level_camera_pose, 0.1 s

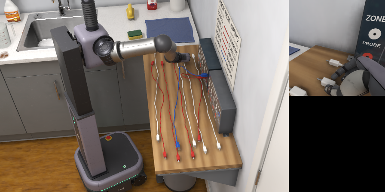R 173 1308 1753, -5 71 71, 100 0 6, 7, tips 13 25 104, 13 53 106, 5 36 62, -9 34 56. Base. Camera 1328, -4 68 73, 100 5 0
R543827688495571571600500506007t500500500i500500500m500500500r500500500 B500500500

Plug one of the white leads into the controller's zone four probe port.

R543829689495571571600500506001t500504500i500494499m500500499
